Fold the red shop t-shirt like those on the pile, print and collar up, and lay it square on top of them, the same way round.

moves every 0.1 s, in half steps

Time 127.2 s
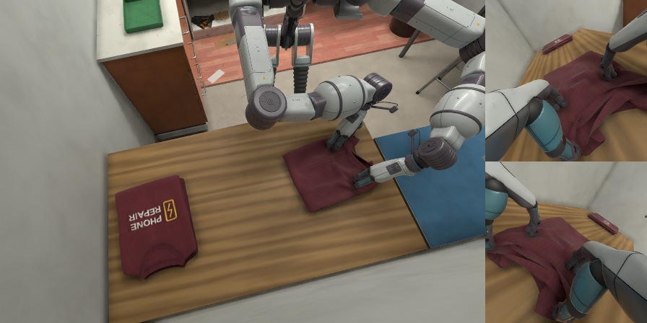C567 R598745376505600493421499438088t521505653i529614655m506613654e512670368 L618744333496599509594500535089t521496653i530388655m506385655e705668426

R504502503500500500500t500495500i500506500m500506501 L506504501500500500500t500505500i500496500m500496500
R504502501t500498500i501503500 L506502501t500502500i500499500m500499500
R502504502t500495500i501506499m500507500 L506502501t500505500i500495500m500496500
R502504504t500497500i501503500m500505500 L504502501500500500500t500502500i500498500m500499500
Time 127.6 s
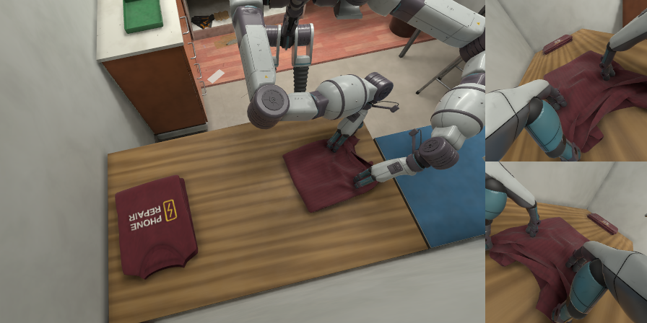C567 R599745376504600492421498438098t521501653i530619654m506619654e513669368 L619744334496599509594501535097t521500653i530384655m506381654e706668427

R504504503t500494500i500506500m500508500 L504502501t500505500i500495500m500496500
Rt500498500i500503500m500504500 L504502501t500502500i500498500m500498500
R502502502500500500500t500495500i500505499m500506500 L504502501t500505500i500495500m500495500
R502504502 L504502500t500502500i500498500m500498500
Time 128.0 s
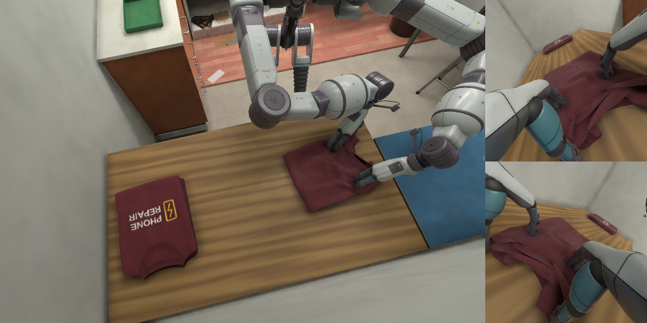C567 R600745377504600492421498438108t521496653i530624654m506624654e515669368 L620744334495599509594501535106t521505653i530379655m506377654e706668428

R504504501t500495500i500505500m500506500e504494500 L504502500t500504500i500496500m500495500
R504502501 L504502501t500503500i500497500m500495500
R502502502 L502502500500500500500
Ri500498500 L500502500
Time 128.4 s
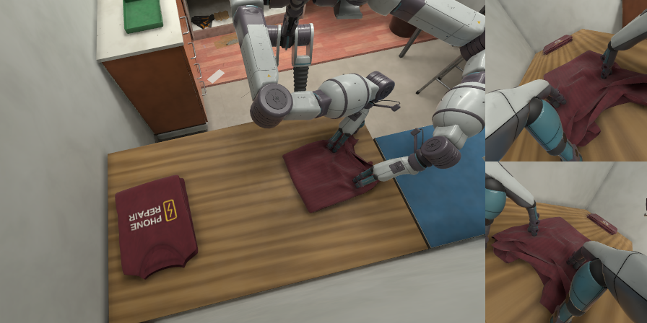C567 R601745377504600492421498438116t521492653i530628654m506628654e516669368 L620744334495599509594501535113t521508653i530376655m506373654e706668428

Ri500498500m499500500 Lm500499500
Ri500499500m499499500 Lm499500500
Ri500501498m499498500 Lm500501500
Rm500498500
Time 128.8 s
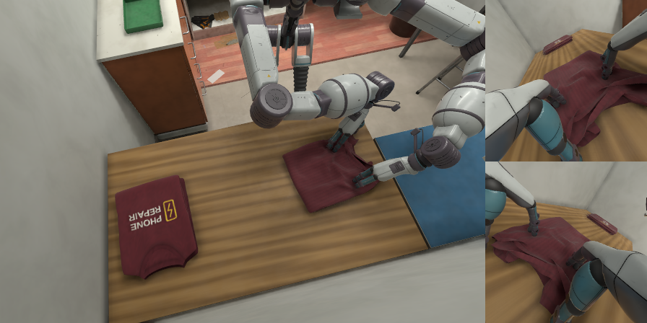C567 R600745377504600492421498438113t521492653i530624655m506627654e516669368 L620744334495599509594501535113t521508653i530376655m506373654e707668428

Ri500502497m500498500 Lm500502500
Rm500498500
Rm500497500
Ri500499501m500497501 Lm500502501
Ri500499502
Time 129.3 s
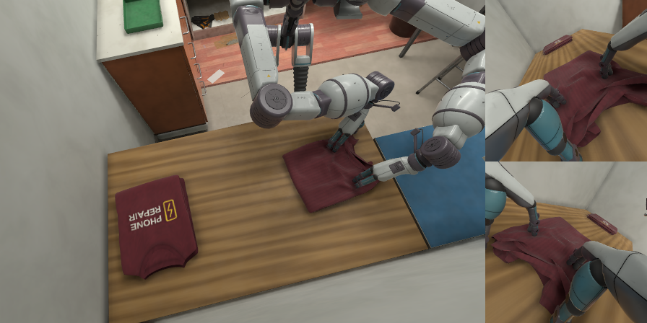C567 R600745377504600492421498438114t521492653i530626653m506626654e516669368 L620744334495599509594501535113t521508653i530376655m506374654e706668428

R500498500t501502500i500494502m500496501 L500498500t500497500i500502500m500504500
R500486500504498498500m500499500 L500486498502498498500t500496500i500504500m500505500
R500474500506496497500t500509502i500490501m500496500 L500474498501494496500t500495500i500505500m500505500
R498466498506496497500t500501500i500499500m500498500 L498464498499492492500t500495500i500504500m500505500
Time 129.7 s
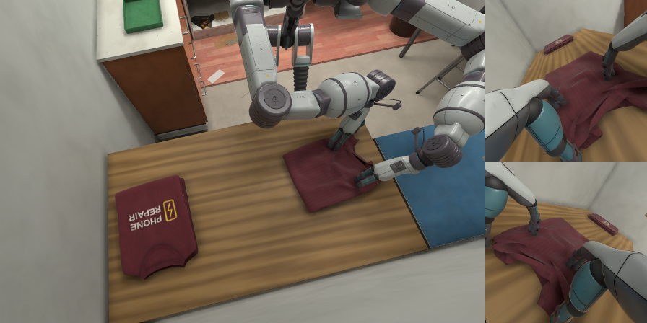C567 R601742377505600494422500437106t522495654i530619655m506624654e514667368 L620741334496599509593500537104t521504653i530380655m506379654e707667428

R498462498508496497500t500503500i500498500m500495500 L498462498499494492500t500495500i500504500m500505500e506476501
R498460498508496497500t500504499i500497500m500493500 L498460496499492492500t500495500i500504500m500505500
R496462499508496497500t500509499i500494500m500490500 L498464496499492490500t500495500i500506500m500506500
R496462499508496497500t500510500i500492500m500490500 L495466495499492490500t500495500m500505500
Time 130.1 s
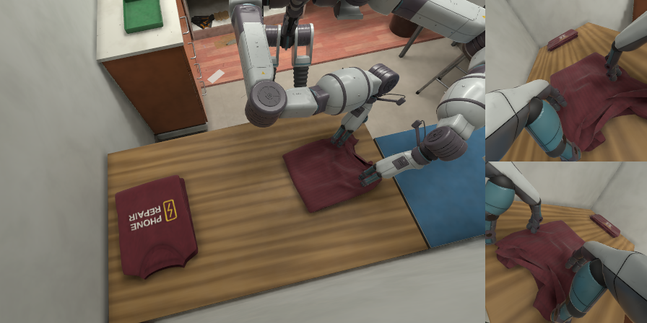C567 R600734377507600499424505435092t521502653i530614655m506615654e511663366 L620733333502600508591494542092t522498653i530386655m506385654e708662428

R496466497510494497500t500510500i500491500m500489500 L495468493499490492500t500494500i500506500m500506500
R496472497510494497500t500504500i500491500m500495500 L495472491499490492500t500492500i500507500m500508500
R494478499508496497500t500503500i500497500m500495500 L495478489499492490500t500495500i500504500m500505500
R494480497508496497500t500503500i500497500m500496500e481480496 L493484491499492490500t500496500i500505500m500505500
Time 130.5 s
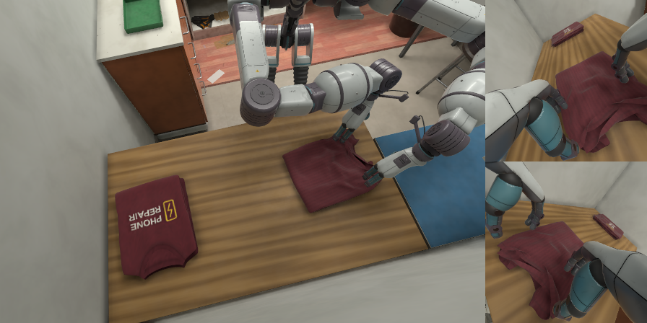C567 R599727377509599506427511432075t522510653i530604655m506606654e506659365 L619727331508599508587489548076t522490653i530393655m506393654e707660426

R494486497508496497500e483470496 L493488491499492492500t500501500i500501500m500501500
R494490497506496497500t500504500i500497500e485468496 L495490491499494494500t500490500i500507500m500504500
R496494499t500512499i500492499m500496499e492476497 L495494493500496496500t500499500i500501500m500502500
R498496498502498500500t500501500i500500499m500499500e496486499 Lt500496500i500503500
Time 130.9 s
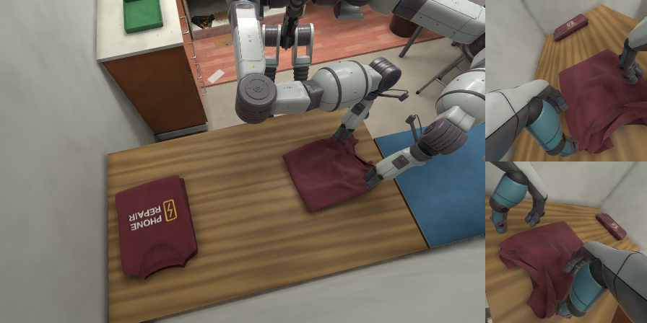C567 R598725377511599510429515431065t522516653i530600655m506602654e503653365 L618724330513599508584485553067t522485653i530398655m506397654e706660423

Ri500502500m500501500e500494500 Lt500502500i500499500m500501500
hold
Rm500501500
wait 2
B501497497
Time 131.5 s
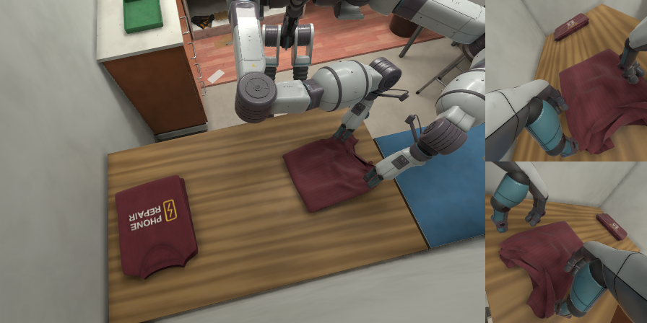C567 R598725377511599511430515431068t521514653i530602655m506602654e503653364 L618724329513599508584485553068t522486653i530398655m506398654e706659423

B505491489
B509484479
L494500497502500498500 B512477470
B515471464
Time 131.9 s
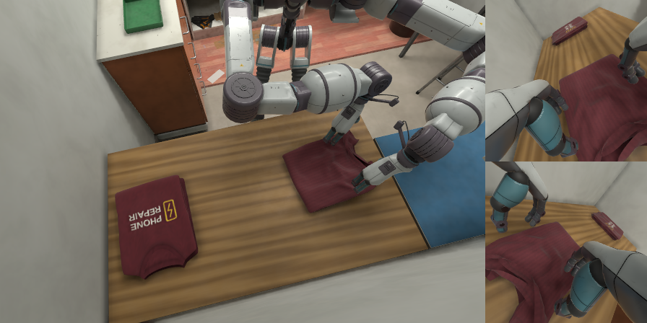C567 R585725371511599510426515435068t521514653i530602655m506602654e489653364 L603724323513599507586485548068t522486653i530398655m506398654e695659412

B517468460
B517467458
L500500500 B517468458
B515470462
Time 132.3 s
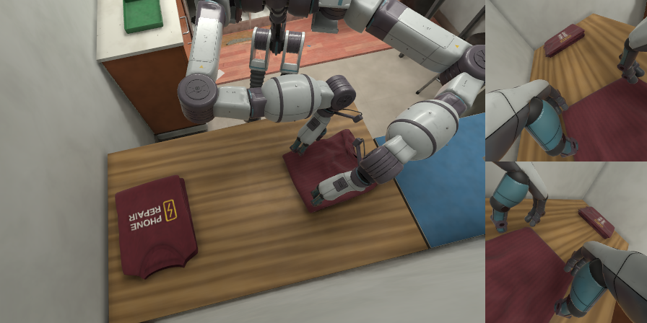C567 R553725361513599509418515445068t521514653i530602655m506602654e458653366 L565724311515599506592484537068t522486653i530397655m506398654e667659387

B513475468
B510481475
B506488484
hold
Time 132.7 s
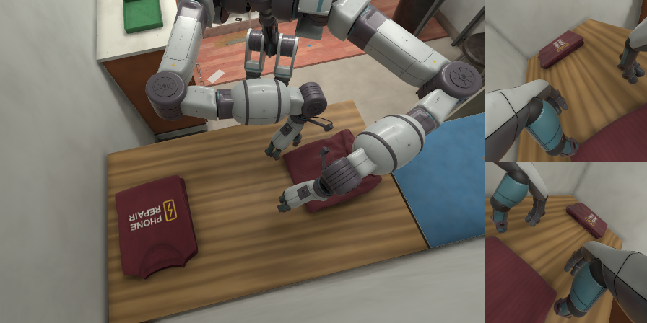C567 R532725357514599508414516451068t521514653i530602655m506602654e438653370 L540724306516599505594484529068t522486653i530397655m506398654e649659374

hold
hold
hold
hold
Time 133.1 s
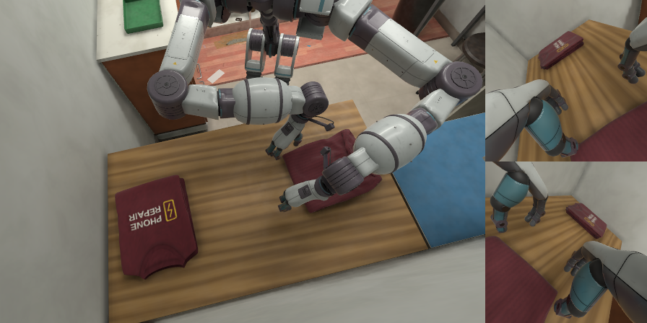C567 R534725357513599508414515451068t521514653i530602655m506602654e439653370 L541724306515599505594484529068t522486653i530397655m506398654e649659374

L497500499 B500500500
R501502497t500502500i500499500e504490499 L506502500t500498500i500501500
R505506496t500506500i500496500m500498500e506482498 L518506501t500493500i500504500m500502500
R506508493t500502500i500497500m500497500e506488498 L524508501t500497500i500503500m500503500
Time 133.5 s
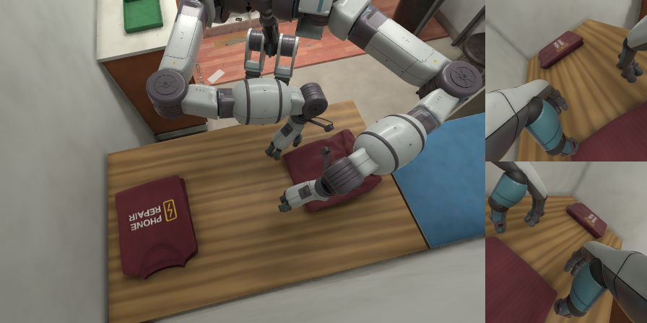C567 R534725356513599508414515451065t521516653i530601655m506602654e439651369 L543725306515599505594484529066t522484653i530399655m506398654e650659375

R503512492t500506500i500496500 L522510500t500494500i500504500
R503516492t500500499i500499500m500499500 L519516499t499500500i500501500
R503518492t500501500i500498500m500497500 L521518498t500498500i500502500
R504520494t500503500i500497500m500498500e503520501 L523520499t500493499i500506499m500504499
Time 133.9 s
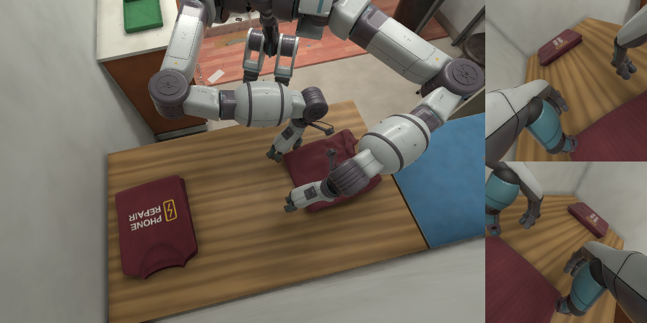C567 R534729355513599508414515451060t522519653i530598655m506599654e440652369 L547728306515599505594484529059t521481653i530402655m506400654e653660378

R506524493t500501500i500498500m500499500e505530502 L522522500t500499500i500503500m500503500
R504528494498498501500e503532503 L517526500t500498500m500501500
R502530495t500505500i500496500m500497500e500540504 L513530501t500495500i500503500m500502500
R502530495t500501500i500498500m500499500e500540504 L511532500499500503500t500501500i500501500
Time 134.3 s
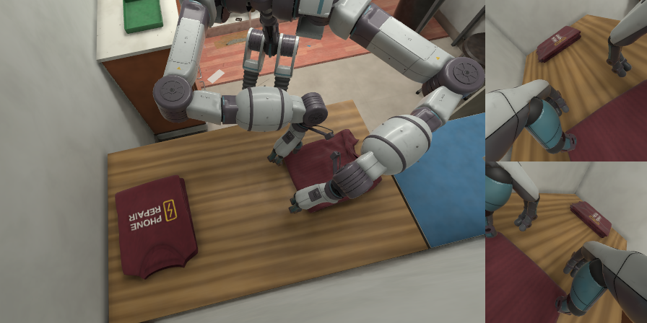C567 R535734353512599507414514450055t522521653i530596655m506598654e441659370 L551733306515599505594484529052t522477653i530405655m506403654e654660380

R501532497e499544507 L511532500t500498500i500502500m500501500
R501530497m500498500e500536506 L509530501t500503500i500499500m500502500
R502530499e500526504 L504530500
R502528499e500528504 L502528499
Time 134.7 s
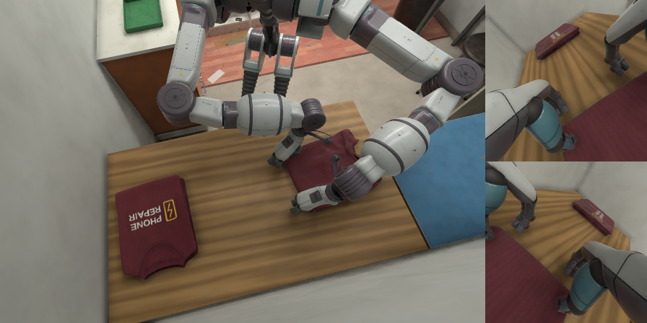C567 R535741353512599507414514450053t522522653i530594655m506595654e441667371 L553740306514599504594485529051t521477653i530406655m506406654e655662381

R500524500e499530507 L500524500
R500520500e499524507 L500520500
R500516500 L500516500
R500510500
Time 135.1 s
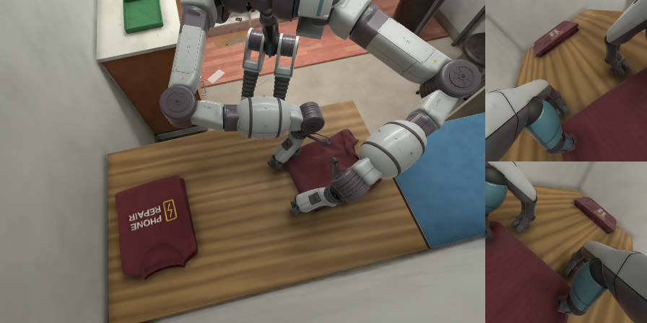C567 R535745353512599507414514450052t522521653i529594655m506594654e441671372 L553745306514599504594486529051t522478653i530406654m506406654e654663380

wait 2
Rt500501500
hold
R500506500t500502500i500499500m500499500 Lt500499500i501501500m500501500
Rt500503500i500498500 L500504500t500497500i500501500m499500500
Rt500508499i500495499m500498499 L500506500t500492499i500504500m500502500
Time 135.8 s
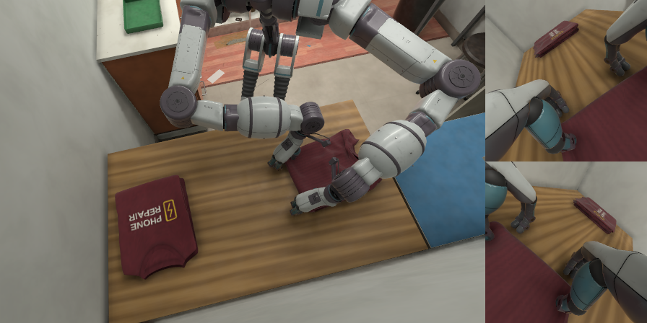C567 R535746353512599506414514450050t522523653i530593655m506594654e441671372 L553745306514599504594486530050t522477653i530407654m506407654e654664380

Rt501516497i500489498m500495499 L500506500501500497500t501484497i500510498m500504499
R502508499t501519496i500487498m500493499 Lt501480496i500513498m500507499
R502506499501500497500t502523494i500485497m500491498 Lt502478495i500515497m500509498
Rt501516496m500493499 L500504500i500510498m500508499
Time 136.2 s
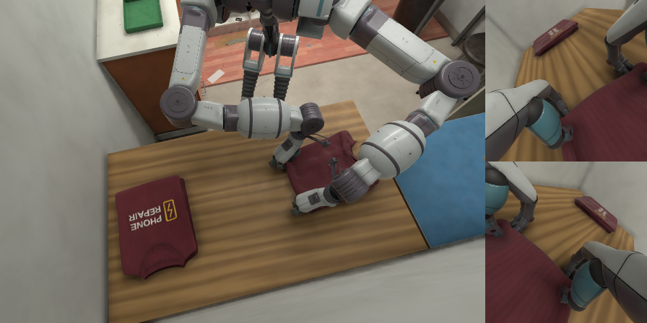C567 R536746353513599507415515450017t523544649i529578652m506585652e441672372 L553745306515599505594485530018t523456649i530421652m506415652e654664380

R497504499502500499500t501508499i500494499m500495500e497490497 Lt501492499
Rt500499502i500499501e500480494 Lt500500501i500502501m500503501
Rt499496502i500501501 Lt499504502i500499502m500501501
Rt499496502i500501501m500499501 L500504500501500497500t499505502
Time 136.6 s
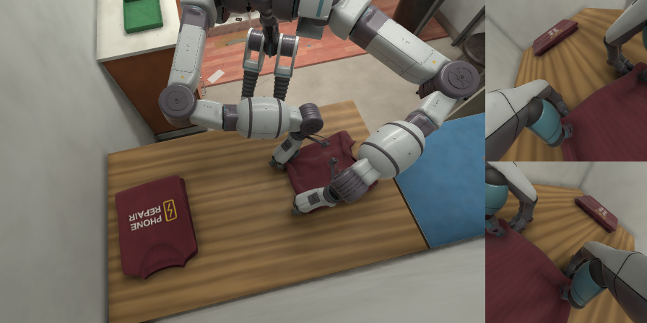C567 R535746352513599508415516450014t523545650i529576652m506582653e441669372 L553745306515599505594485530014t523455650i530422653m506418653e654664380

R502504499501500497500t499494502i500502501m500500501 Lt499506502i500498501m500500501
Rt499491503i500504502m500501501 Lt499508502i500497501m500499501
Rt499490503i500506502e501490497 Lt499509502i500495501
Rt499493502i500504501m500500501e505482496 Lt499507502i500497501m500500501
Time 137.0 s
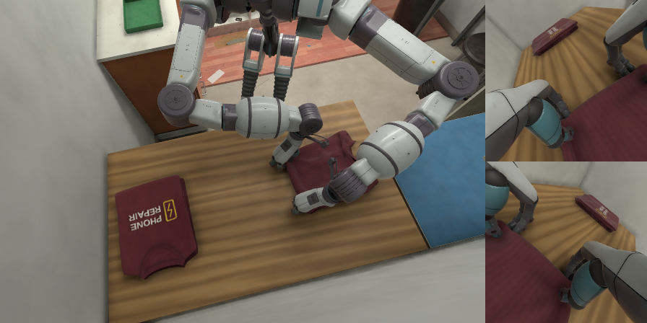C567 R536746352515599508415517451022t522537653i529578654m506582654e441669371 L553745306516599505594483530023t521463652i530421654m506418654e653664380

R499506498502500499500 L502506499501500497500t500505502i500497502
Rt500499500i500502501 Lt500502501i500498501m500501500
R499508498i500503501 Lt500497500i500501500m500502500
R501508497502498499500t501507499i500499500m500499500 L502508499501500497500t501488497i500505498m500505498
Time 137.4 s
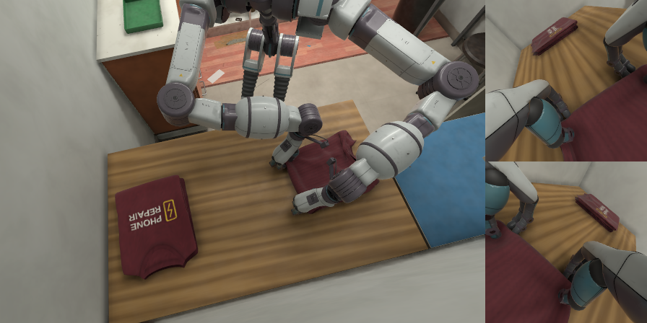C567 R535746352515598508415518451023t521536653i529577653m506581654e441667371 L552745306517598505594482530024t521465653i530422654m506419654e653664379

Rt502517495i500493498m500496498 Lt502480495i500510497m500507498
R501508497501500497500t503527491i500486495m500492497 L502508499501500497500t503476492i500514496m500508497
Rt503531488i500482493m500490496 Lt503476491i500514495m500507497
R497506499501500497500t503525490 L500506500501500497500t503477491i500514495m500507498
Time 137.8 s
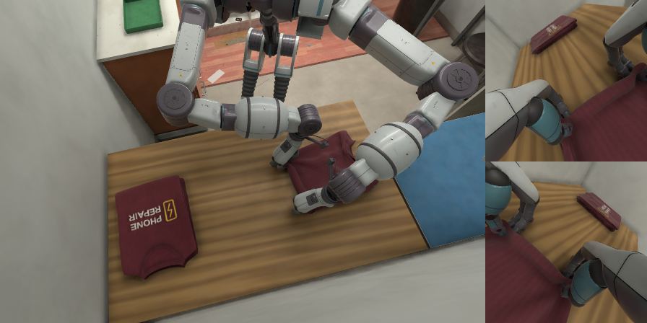C567 R536747352517598509415519450004t523549650i530573652m506575652e440668371 L553746306519598506594480529005t522452650i530428652m506426652e652664378

R499506498503500497500t503524490i500484494m500493498
Rm500493498 L499506498501500497500t503476490i499516494m501508498
R499506498501500497500t503525489i499482494m500492498 L499506498500500496500t503475489i499518493m501508497
R499506498501500497500 Lt503473489i499519493m501509497
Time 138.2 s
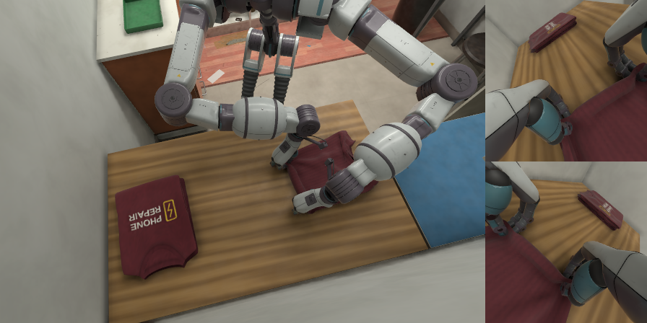C567 R536747352519598511416522451003t523550650i529572653m505574652e438668372 L553746306521598506593478529004t523452651i530427653m506427653e651664377

R499506498503500497500t503526489i499481493m501491497 L500506500501502497500t503472488i499520493
R499508498503500497500t503527488 L500506500502500495500i499520492m500509496
R499508498503500497500i500480492m501491497 L500508500502500495500t503471487i499521492m500510496
R499508498505500496500t503528488 L502508499502500495500t503470487
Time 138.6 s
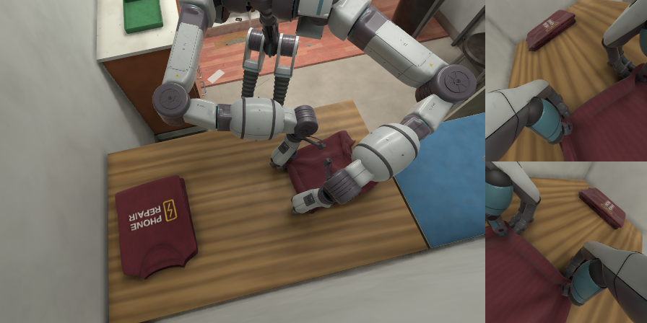C567 R536746352521597512416525451003t522549650i529572653m506573653e437668372 L552746306524597507592475529004t522452651i530428653m506428653e650664376

R499508498504500494500 L502508499501500493500
R501510497504500494500m500491496 L501510497501500493500i500522491m500510496
Rt503529487i500479492 Lt504469486
R502510499 Li499522491
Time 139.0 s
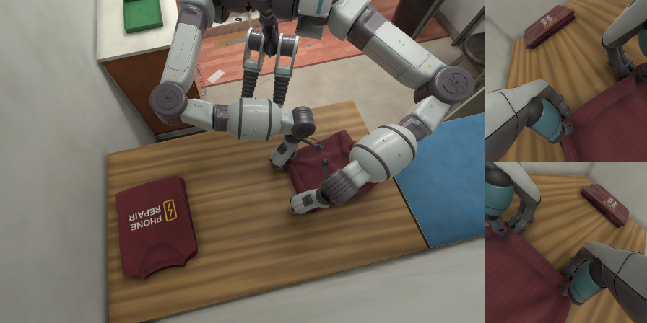C567 R535746352525596514417528451002t522549651i529572653m506572653e434669373 L552745306527596508591472529003t523453652i532429654m506429653e649664375

Rm501490496
Lt503468486
Lm501510496
Rt504530486
Lm501511495
Lt503467485i499522491
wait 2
L503510501
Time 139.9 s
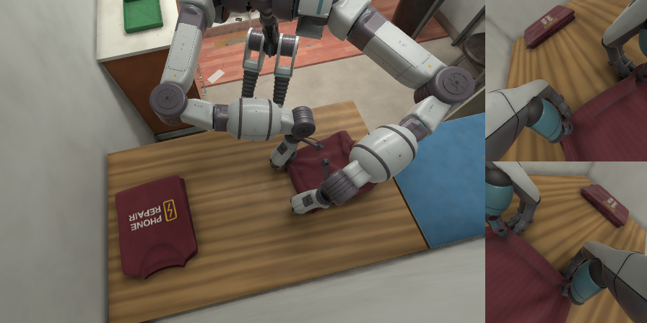C567 R535746352525596514417528451002t522549651i528571653m506572653e434669373 L552745306527596508591472529003t523453652i533430654m506429654e649664375

Ri501479491
R502508499 L503508501
R504500499 L503500501
R504488499501500502500 L504488500
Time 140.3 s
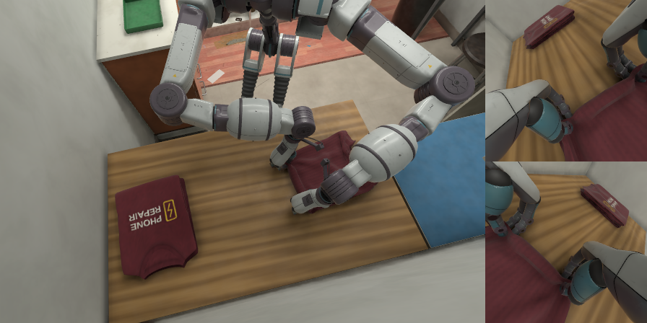C567 R535746352525596514417529452002t524549651i532571654m506572653e434669373 L552745306527596508591471529003t523453652i533430654m506429654e649664375

R504478500i497479491m500490496 L504478500501500502500i496522490
R505470502499500503500 L504470500499500503500
R503464503 L503464501499500503500
R503462501499500503500t503531486e509454490 L503462501499500503500
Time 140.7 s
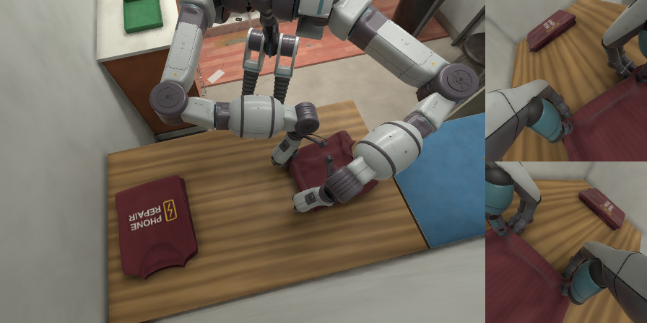C567 R536740352523596514417527451002t523549651i530572654m506571653e436666372 L553739307526596508592473529002t523452652i531429654m506430653e651662376

R503462501499500503500e512432487 L503460501
R505458502499500503500i499478491e513438488 L504458500500500504500e509480507
R505454502499500503500m501490496e514440492 L507456501
R505454502500500504500t503531486e514430492 L507454501500500504500
